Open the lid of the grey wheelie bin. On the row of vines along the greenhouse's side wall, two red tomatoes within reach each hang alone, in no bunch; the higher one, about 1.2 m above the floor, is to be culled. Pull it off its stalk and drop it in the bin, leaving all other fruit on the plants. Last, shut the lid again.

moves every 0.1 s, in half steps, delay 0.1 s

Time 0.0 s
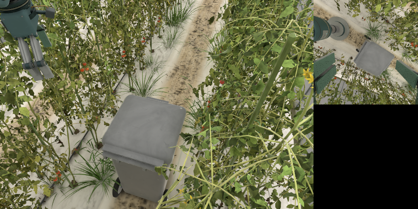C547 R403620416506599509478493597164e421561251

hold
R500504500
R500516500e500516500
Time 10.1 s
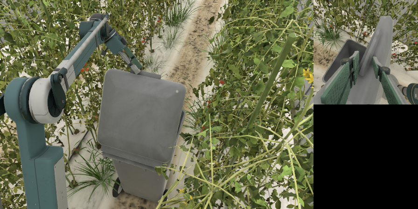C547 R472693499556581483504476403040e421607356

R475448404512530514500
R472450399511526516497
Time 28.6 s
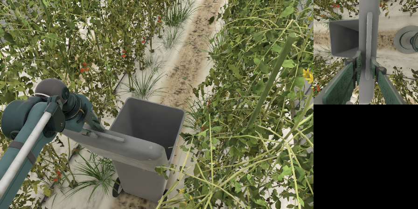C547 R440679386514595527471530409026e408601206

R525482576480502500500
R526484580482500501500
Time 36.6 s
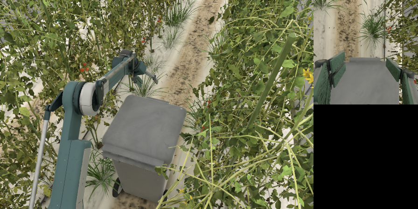C547 R488770556544588518588462472120e434646396

hold
hold
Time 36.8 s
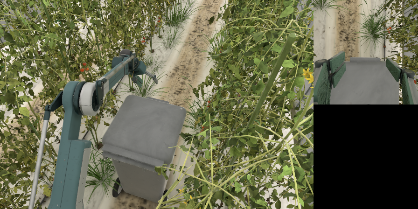C547 R488770556544588517588462472120e434646396

R500500500
hold
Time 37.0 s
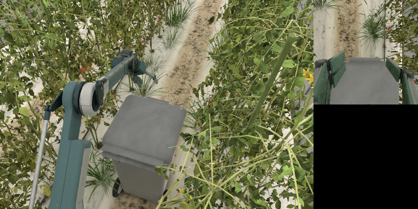C547 R488770556544588517588462472120e434646396

hold
hold
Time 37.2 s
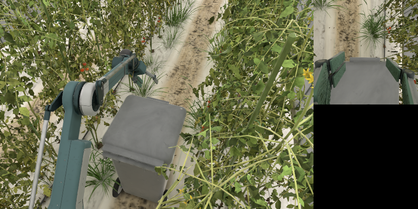C547 R488770556544588517588462472120e434646396

hold
hold
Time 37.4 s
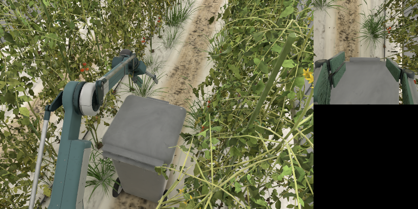C547 R488770556544588517588462472120e434646396

hold
hold
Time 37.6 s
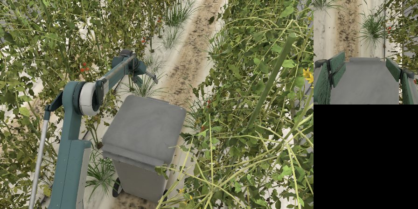C547 R488770556544588517588462472120e434646396

done
